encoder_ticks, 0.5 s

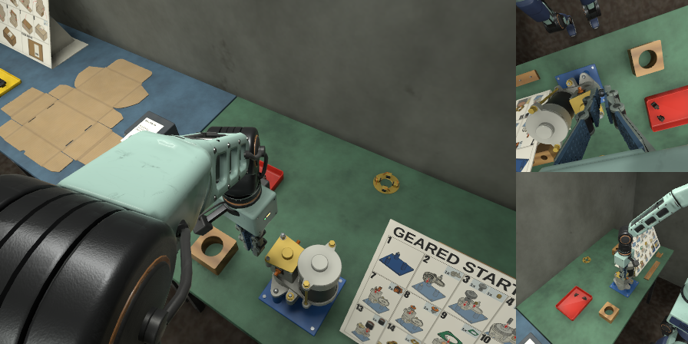R joints 27 16 47 124 -16 46 -149, 389 96 1057, -1 0 -100, 3 100 0, 10. Torso joints 442. Base. Camera 163 -159 1719, 45 42 -79, 58 -81 -10
2357,2227,2579,3462,1870,2573,358,10,442,0,0,2048

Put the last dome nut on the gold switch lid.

2412,2247,2597,3469,1843,2561,175,7,442,0,0,2048
